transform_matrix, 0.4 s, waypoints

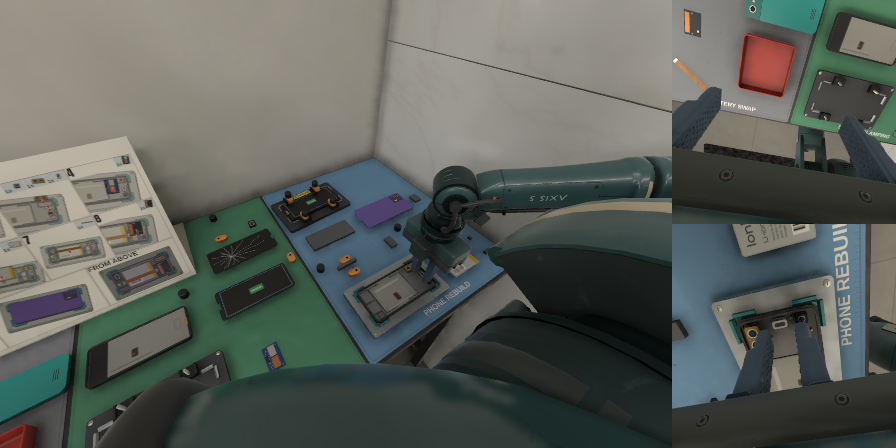R 264 -358 37, -1 1 -100, -100 0 1, 22. L 356 326 273, 0 0 -100, 0 -100 0, 110. Base. Head -32 45. Camera 98 -43 483, 60 -37 -71, -53 -85 0
right matrix: -0.003 -1.000 -0.010 0.264 -1.000 0.002 0.007 -0.358 -0.007 0.010 -1.000 0.037; gripper: 0.022
left matrix: 1.000 0.000 0.000 0.356 0.000 -1.000 0.000 0.326 0.000 0.000 -1.000 0.273; gripper: 0.110
base: 0.000 0.000 0.000
head: -0.555 0.784

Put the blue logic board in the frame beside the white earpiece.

right matrix: -0.055 -0.998 -0.009 0.265 -0.998 0.055 0.007 -0.356 -0.006 0.009 -1.000 0.050
head: -0.552 0.784
